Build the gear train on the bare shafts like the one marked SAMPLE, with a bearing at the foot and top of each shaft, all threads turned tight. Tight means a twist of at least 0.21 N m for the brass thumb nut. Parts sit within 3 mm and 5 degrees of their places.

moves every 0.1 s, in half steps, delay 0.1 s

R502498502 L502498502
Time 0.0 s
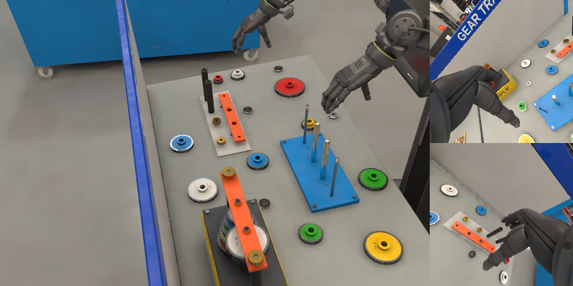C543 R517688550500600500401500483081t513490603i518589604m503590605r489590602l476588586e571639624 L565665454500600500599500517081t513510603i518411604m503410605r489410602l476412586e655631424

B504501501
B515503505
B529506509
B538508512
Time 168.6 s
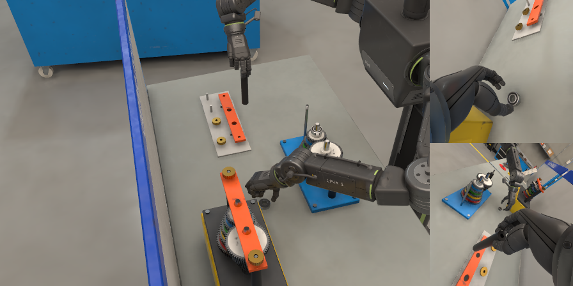C543 R511701539500600500517501401014t513526604i520553605m505553605r492535548l482535543e545666624 L518747455500600500589500454042t512488605i520434605m506433606r492466555l482467550e601685407

R618444429500496500500
R618444429498496498500
R616444429498496498500
R616446429498496498500e487450452
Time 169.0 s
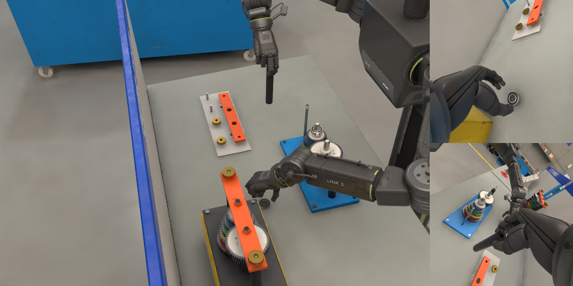C543 R530692527499600500519501402014t513526604i520553605m505553605r491535547l482535543e544660621 L518747455500600500589500454042t512488605i520434605m506433606r492466555l482467550e601686407

R611446431e489442447
R598454441500496498500
R579464454
R555474469
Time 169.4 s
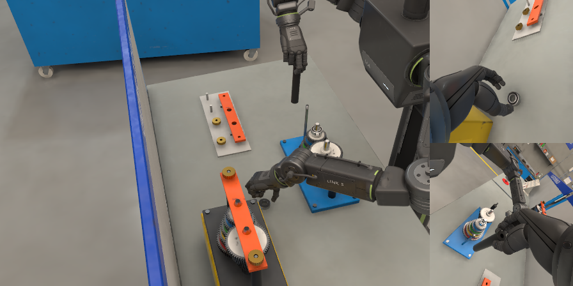C543 R547684516500600501521501402014t513526604i520553605m505553605r491535547l482535543e542651613 L518747455500600500589500454042t512488605i520434605m506433606r492466555l482467550e601685407

R536484481
R521490492
R512494497
R506496499
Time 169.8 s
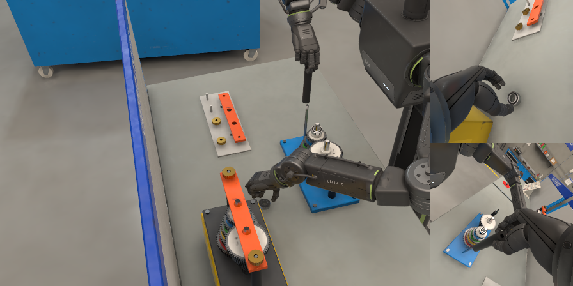C543 R553681513500600500521500402014t513526604i520553605m505553605r491535547l482535543e542647608 L518747455500600500589500454042t512488605i520434605m506433606r492466555l482467550e601685407

hold
hold
hold
hold
hold
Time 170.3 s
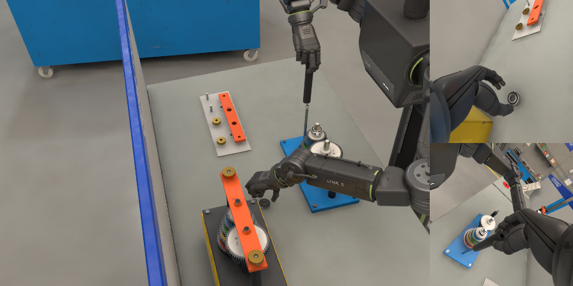C543 R553681512500600500522500402014t513526604i520553605m505553605r491535547l482535543e542647608 L518747455500600500589500454042t512488605i520434605m506433606r492466555l482467550e601685407

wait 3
R504508502
R508518501
R508524501
R506524501
R502522502
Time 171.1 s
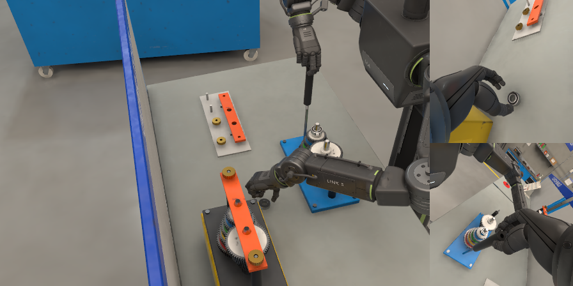C543 R554683512500600500522500402014t513526604i520553605m505553605r491535547l482535543e541648608 L518747455500600500589500454042t512488605i520434605m506433606r492466555l482467550e601685407

R502520502
R502514502t502510497i499494498m500495498r500501499
hold
hold
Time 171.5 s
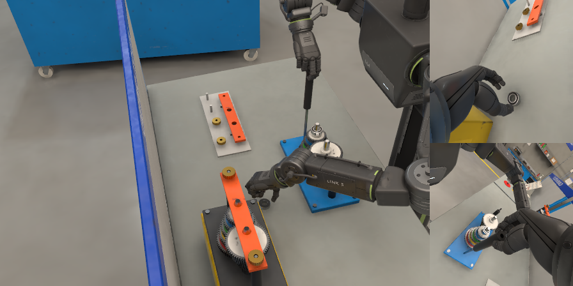C543 R554687512500600500522500402014t513526604i520553605m505553605r491536547l482535543e541650608 L518747455500600500589500454042t512488605i520434605m506433606r492466555l482467550e601685407

Rt501511497
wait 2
R502520502e498506502 L502518502
R502540504e496514502 L502536502
R502562504e494520503 L502546500
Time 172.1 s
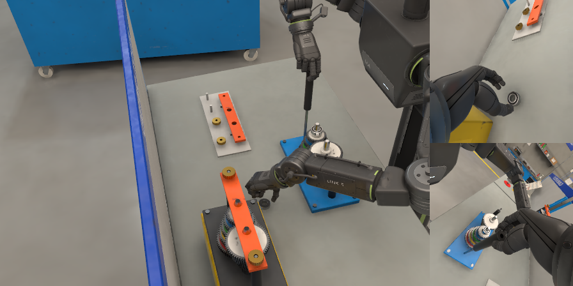C543 R554688512500600500522500402015t513526604i520553605m505553605r491536547l482535543e541650608 L518747455500600500589500454042t512488605i520434605m506433606r492466555l482467550e601686407

R500576504t500513496m500494498 L502544500
R500586504 L500532500
R502594504t500514495i499495498m500493497 L502520502
R504600504t501516495i498494498m500492497 L502510502
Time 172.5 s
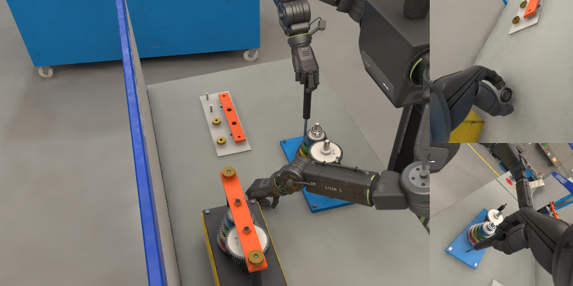C543 R554700513500600500522500402014t513526604i520551605m505553605r491536547l482535543e539654609 L518755455500600500589500454042t512488605i520434605m506433606r492466555l482467550e600688408

R504600502e487542493
R502588502t500515495i499493498
R500570502
R500552502
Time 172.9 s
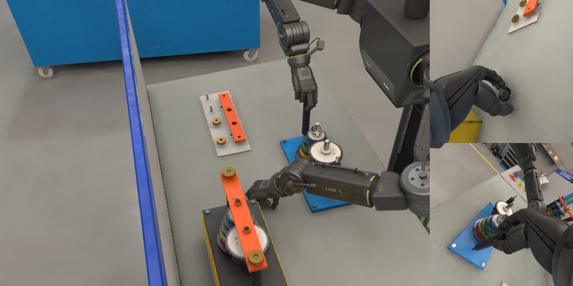C543 R554716513500600500522500402013t513527604i519552605m505554605r491536547l482535543e537661608 L518755455500600500589500454042t512488604i520434605m506433605r492466555l482467550e600689408

R502538502 Lt501500500
R502524502 Lm499500500
hold
hold
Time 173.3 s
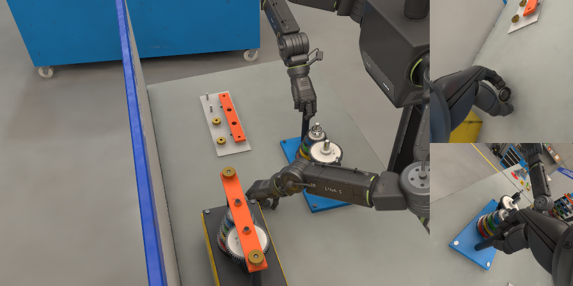C543 R554723513500600500522500402013t513527604i520552605m505554605r491536547l482535543e536665607 L518755455500600500589500454042t512488604i520434605m505434605r492466555l482467550e600689408

Lt501499500
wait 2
Rt500507498i499497499m500495498 Lt501494500i500505500m500505500
R500498502t501500500i500499500m500499500 L504502502t500489500i500511500m501511500
R500494502t500499500i500501500m500501500 Lt500488500i500512500m501511500
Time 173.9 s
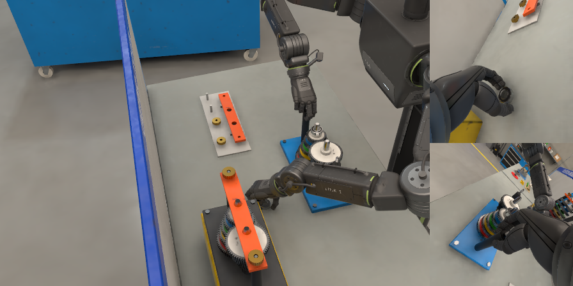C543 R554724513500600500522500402014t513527604i520552605m505554605r491536547l482535543e536665607 L518755455500600500588500453041t512488604i520434605m505434605r492466555l482467550e600689408

R500488502t500499500i500502500m500502500 Lt500489500i500505500m500505500
R500478502t499498500i500502500m500502500 Lt501499500i499500500m499500500
R500468502t500497500i500502500m500502500 Lt501491498i499503499m500503499r500500499l500500499
R502454500t499491500i500508500m500508500r500499503l500500502 L502502502t502483495i499508498m500508497r500500497l500500498
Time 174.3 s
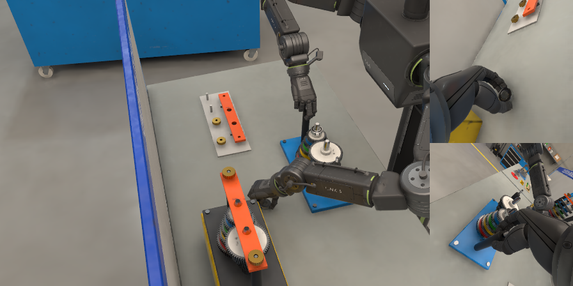C543 R554722513500600500522500402018t514525604i520555605m505556605r491536547l482535543e536664607 L518755455500600500589500454029t512483605i520442606m505442605r492466555l482467550e600689408

R500446502500502500500t499486500i500513500m500513500l500499503 L502496502500502500500t503478493i499510497m500510496l501500498
R495452508500512500500i500512500r500498506l500499505e511470513 L510480505500506500500t502480494l501500498
R484466517500522500500t500492500r500500503e514476521 L519458510500512500500t502480494i498512497m500511496r500500498l501499498
R471488529500534500500i500503500r500500503e519484536 L540432520500522502500r500500498
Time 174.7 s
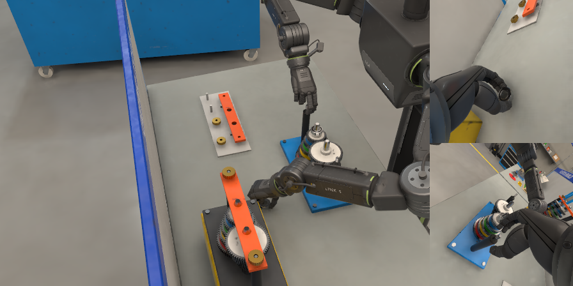C543 R553715513500600500520500402042t512513604i520566605m505568605r491535550l482534546e537661609 L519755455501600500588499453026t512481604i520442605m505443605r492466553l483467548e600689408

R458502540500542500500l500500501 L562416528500534500500r500500498l500500498
R449512547500546500500r500500502l501500501 L575406536500544500500
R445514551500548502500 L582400540500550500500t502479494r500500498l500500498
R443516551500548502500 L584398540502552500500
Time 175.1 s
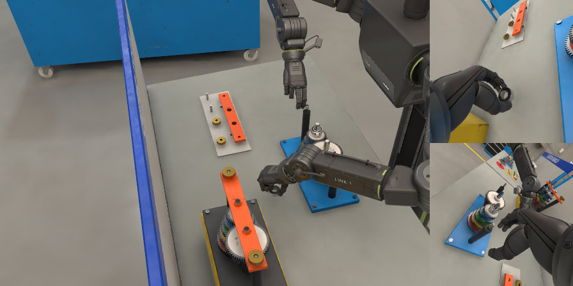C543 R547714518501600500498500400048t513509604i520569605m505570605r491535553l482534549e541659615 L527743459500600499579500439026t512481604i520443605m506444605r492466551l482467545e606684405

R443516551500548502500r500499501l500500501 L586398541502552498500
R443516551500548500500 L588398541500554498500r500499498l500499499
R443516551500548500500l500499501 L588400541500554498500
R443516551500548500500r500500501 L590406541500552498500
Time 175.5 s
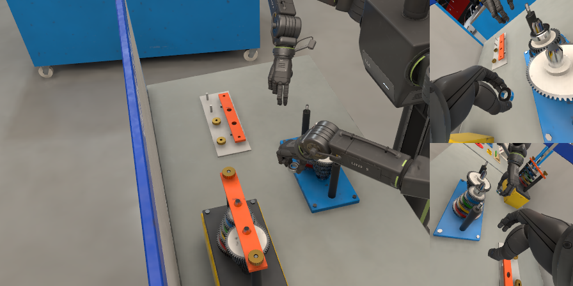C543 R537717527500600500471500404048t513509604i520569605m505570605r491534555l482533550e545662623 L540726465499600500558500419026t512481604i520443605m506444605r492466549l482466544e613679402

R443516551500548502500 L592416543500550498500
R443516551502548502500e518508524 L585436538500544498500
R445516549502548502500e514506519 L573454533500536498500r499499499l500499499e512482501
R443516549502548500500 L552474523500526498500
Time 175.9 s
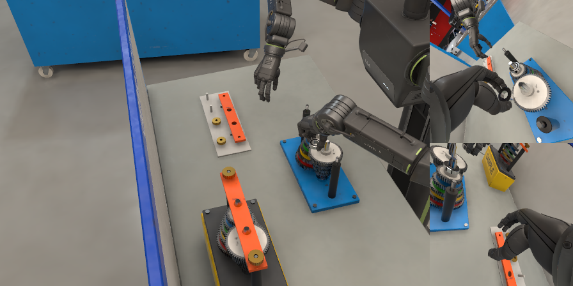C543 R528719535500600499446500416048t513509604i520569605m505570605r491534556l482533550e549664629 L555712472499600500534500406026t512481604i520443605m506444605r492465548l482466543e617675402

R443516549500548500500 L533484515
R443516551500548500500 L517492508502508498500
R445516549500546502500 L510496505
R452514543502542502500
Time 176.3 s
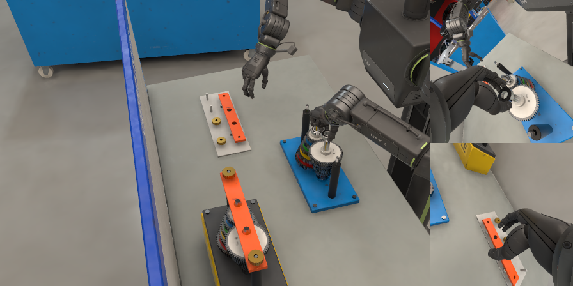C543 R518722543501600500425500434048t513509604i520569605m505570605r491534556l482533550e551666632 L561709475500600500523500403026t512481604i520443605m506444605r491465547l482465543e618673401

R462512534502534502500
R474508524500524500500
R484504515500514500500
hold
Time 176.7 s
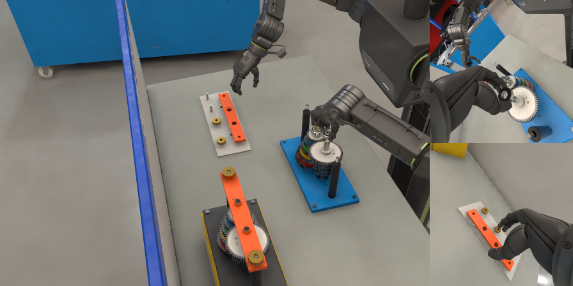C543 R510725549500600500413500451048t513509604i520569605m505570605r491534556l482533550e552668633 L562709475500600501522500402026t512481604i520443605m506444605r491465547l482465542e618673401

hold
hold
hold
L502512502
L502524502
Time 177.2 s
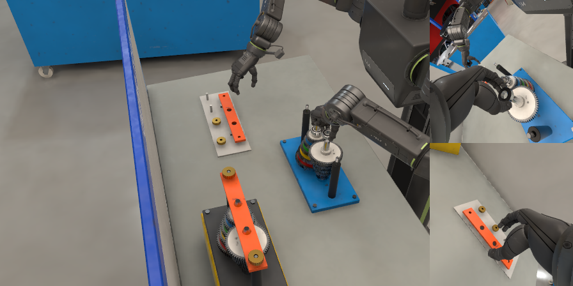C543 R509725550500600500411500454048t513509604i520569605m505570605r491534556l482533550e552668633 L562709475500600501522500402026t512481604i520443605m506444605r491465547l482465542e618673401

L502530502
L502528500
L502524500
L502520500
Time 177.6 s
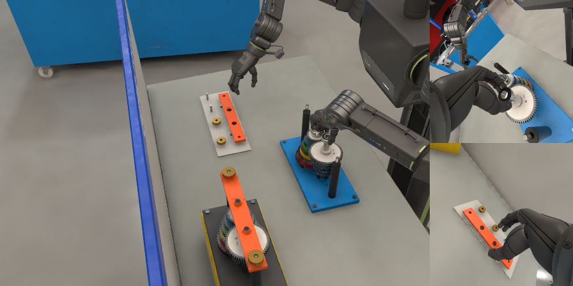C543 R509725550500600500411500454048t513509604i520569605m505570605r491534556l482533550e552668633 L562713475500600501522500402026t512481604i520443605m506444605r491465547l482465542e618675401

hold
L502506500
hold
hold
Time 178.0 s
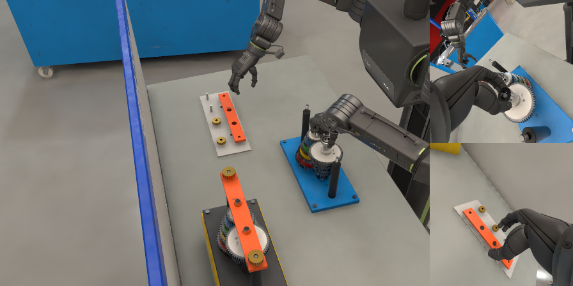C543 R510725550500600500411500453048t513509604i520569605m505570605r491534556l482533550e552668633 L562715475500600501522501402025t512481604i520443605m506444605r491465547l482465542e618675401

L502502500t501484497i499508498m499507498r500499500
L502500500498500500500t500495499i500503499m500503499r500499500
L502496500t500501500i500499500m500499500r500501500
L500492500t500501500r500501500
L502486500t500501500i500498500m500498500
L502480500498500500500t500502500i500498500m500498500
